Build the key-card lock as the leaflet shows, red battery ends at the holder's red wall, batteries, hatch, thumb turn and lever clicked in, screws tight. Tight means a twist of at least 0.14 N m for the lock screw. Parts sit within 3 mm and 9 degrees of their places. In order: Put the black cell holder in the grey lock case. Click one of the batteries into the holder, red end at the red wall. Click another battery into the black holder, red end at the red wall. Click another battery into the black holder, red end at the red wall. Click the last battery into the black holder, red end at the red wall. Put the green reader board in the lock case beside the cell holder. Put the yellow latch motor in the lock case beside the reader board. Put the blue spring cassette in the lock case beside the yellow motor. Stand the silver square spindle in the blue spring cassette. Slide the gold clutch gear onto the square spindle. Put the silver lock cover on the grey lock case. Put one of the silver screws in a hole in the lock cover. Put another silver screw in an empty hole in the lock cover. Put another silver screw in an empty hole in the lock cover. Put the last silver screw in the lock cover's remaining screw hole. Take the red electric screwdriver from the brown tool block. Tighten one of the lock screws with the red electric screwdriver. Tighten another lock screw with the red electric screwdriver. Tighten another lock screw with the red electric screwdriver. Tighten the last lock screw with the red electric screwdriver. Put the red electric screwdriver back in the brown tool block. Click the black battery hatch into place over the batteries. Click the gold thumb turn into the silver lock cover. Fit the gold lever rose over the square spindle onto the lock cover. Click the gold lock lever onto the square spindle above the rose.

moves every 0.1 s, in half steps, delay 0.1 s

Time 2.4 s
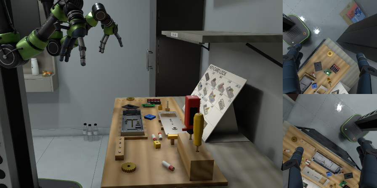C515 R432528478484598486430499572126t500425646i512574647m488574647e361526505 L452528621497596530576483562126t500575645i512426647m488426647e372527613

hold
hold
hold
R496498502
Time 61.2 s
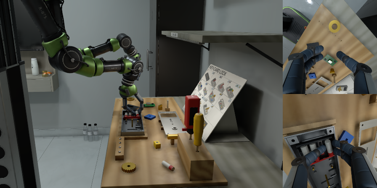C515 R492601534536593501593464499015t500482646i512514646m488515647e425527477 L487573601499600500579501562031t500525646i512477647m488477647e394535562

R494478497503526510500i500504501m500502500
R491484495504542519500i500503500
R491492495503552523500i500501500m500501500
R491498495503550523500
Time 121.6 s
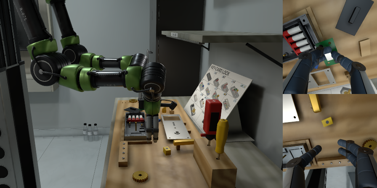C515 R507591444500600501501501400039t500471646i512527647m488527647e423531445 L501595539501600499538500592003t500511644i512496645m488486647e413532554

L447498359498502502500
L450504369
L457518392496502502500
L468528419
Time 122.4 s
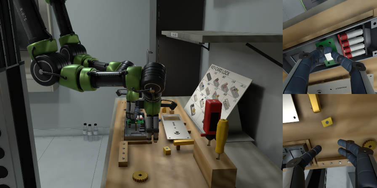C515 R507591444500600501501501400039t500471646i512527647m488527647e423531445 L490599507501600498539502592003t500511644i512496645m488486647e414530544

hold
hold
L500500502
L502502504i500505498m500516493
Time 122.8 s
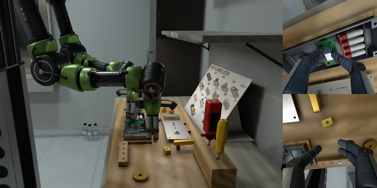C515 R507591444500600501501501400039t500471646i512527647m488527647e423531445 L490599507501600497539502592003t500511644i512496645m488486647e414530544

L502504504
L500508504
L498510502
L498510502
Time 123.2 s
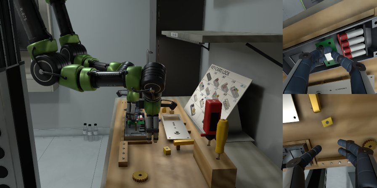C515 R507591444500600501501501400039t500471646i512527647m488527647e423531445 L490600507501600497539502592003t500511644i512496645m488486646e414530544

L498510502
L498510502
L498510502
L498508502
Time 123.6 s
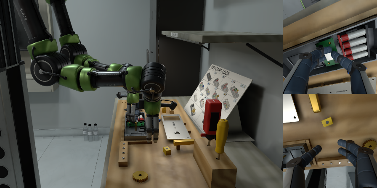C515 R507591444500600501501501400039t500471646i512527647m488527647e423531445 L490602507501600497539502592003t500511644i512496645m488486646e414530544

L498506502
hold
hold
Lt500491496i500503499m500513495
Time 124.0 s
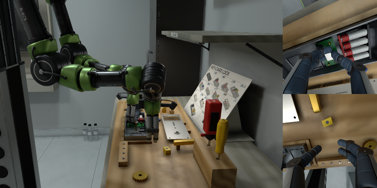C515 R507591444500600501501501400039t500471646i512527647m488527647e423531445 L490603507501600497539502592003t500511644i512496645m488486646e415530543

Lt500497499i500501500m500504499
L498500502t500501500i500499500m500499500
Lt500502500i500498500m500498500
Lt500503500i500496500m500497500
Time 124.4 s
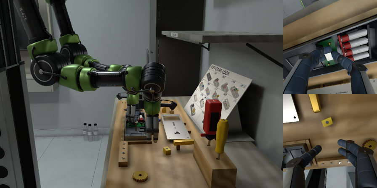C515 R507591444500600501501501400039t500471646i512527647m488527647e423531445 L490603507501600497539502592005t500512644i512496645m488485647e415530543

Lt500503500i500496500m500497500
Lt500503500m500497500
Lt500503500m500497500
L498498502m500497500
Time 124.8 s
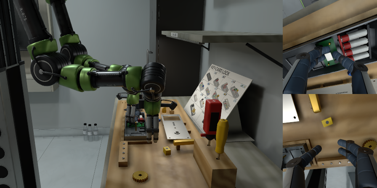C515 R507591444500600501501501400039t500471646i512527647m488527647e423531445 L490603507501600497539502592010t500515644i512492645m488483646e415530543

L498496502
L498490502t500502501
L498482502t500500501i500495500m500502500
L498474502t500500501i500493501m500503500
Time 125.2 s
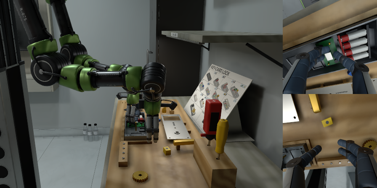C515 R507591444500600501501501400039t500471646i512527647m488527647e423531445 L490603507501600497539502592014t500517644i512492645m488480646e415530543

L498470502t500500501i500493501
L498468502i500495501
L498478502
Lt500501500
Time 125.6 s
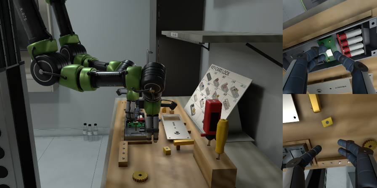C515 R507591444500600501501501400039t500471646i512527647m488527647e423531445 L490598507501600497539502592016t500517645i512485646m488483646e414530544

hold
hold
R510502503498500500500i500501500 L506494535500510500500
R522506503496502498500 L514490570500520500500
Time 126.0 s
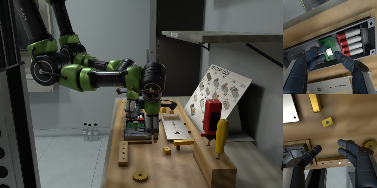C515 R507591444500600501501501400039t500471646i512527647m488527647e423531445 L490597507501600497539502592017t500518645i512484646m488483646e414530544

R532508504492502497500 L523486610502530500500
R534510504492502497500 L526484630502536498500
R535510506492500499500 L527482642502538498500
R534512504492500499500 L527482644502540498500
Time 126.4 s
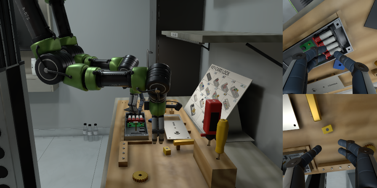C515 R513593444501600498500498400039t500471646i512528647m488527647e427530445 L494595525500600498555502583017t500518645i512484646m488483646e409532551

R532512504492502497500 L527482640502538498500
R526514501494502497500 L526484630502536498500
R520518502496502498500 L522484614502532498500
R514518502496500498500 L517488593504526498500
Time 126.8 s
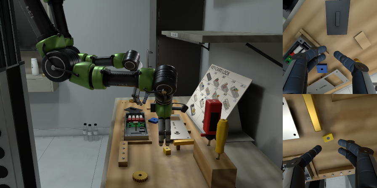C515 R518596445502600494499494400039t500471646i512528647m488527647e432528445 L499592549500600498572502569017t500518645i512484646m488483646e402534558

R508514501 L511492560502518498500
L503496529
hold
hold
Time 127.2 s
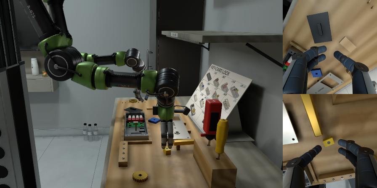C515 R520598445503600492499492400039t500471646i512528647m488527647e434527445 L501591559500600499579501561017t500518645i512484646m488483646e401534560

hold
hold
hold
hold
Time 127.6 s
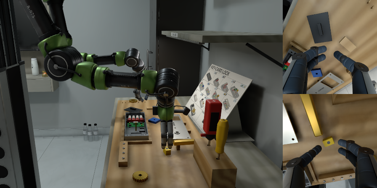C515 R520598445503600492499492400039t500471646i512528647m488527647e434527445 L501591559500600499579500561017t500518645i512484646m488483646e401534560

hold
R496512503
R496524503
R496532503
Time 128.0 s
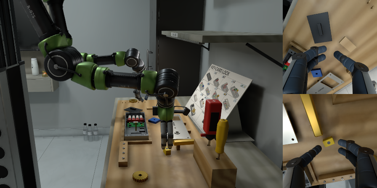C515 R520599445503600492499492400039t500471646i512528647m488527647e434527445 L501591559500600499579500561017t500518645i512484646m488483646e401534560

R498528502500502500500
R498522502
R498514502
hold
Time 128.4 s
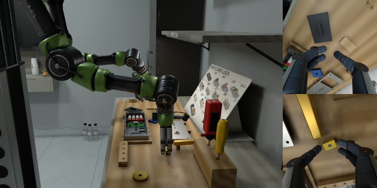C515 R520604445502600492498492400039t500471646i512528647m488527647e435527445 L501591559500600499579500561017t500518645i512484646m488483646e401534560

R498500500
hold
hold
Rt500508500i500487500
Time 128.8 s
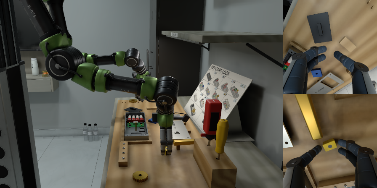C515 R520605445502600492498492400039t500471646i512528647m488527647e435527445 L501591559500600499579500561017t500518645i512484646m488483646e401534560

hold
hold
Rt500504499i500492499
Rt500506499i500489498
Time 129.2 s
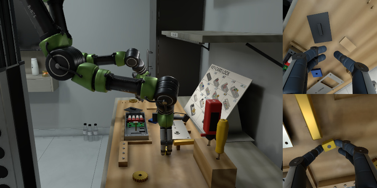C515 R520605445502600492498492400030t500477646i512519648m488527647e435527445 L501591559500600499579500561017t500518645i512484646m488483646e401534560

Rt500508498i500485496
Rt500510497i500482494
Rt500511496i500480492
Rt500513495i500479492
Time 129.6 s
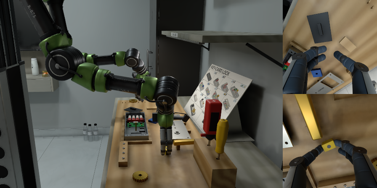C515 R520605445502600492498492400028t500477646i512518648m488527647e435527445 L501591559500600499579500561017t500518645i512484646m488483646e401534560

Rt500515494
hold
hold
R490474517500502500500
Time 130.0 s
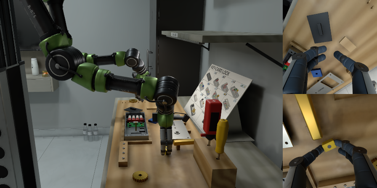C515 R520605445502600492498492400027t500479645i512518648m488527647e435527445 L501591559500600499579500561017t500518645i512484646m488483646e401534560

R481452536500506500500
R465442570500510498500
R454452597500516498500 L496498502
R443468618500518498500
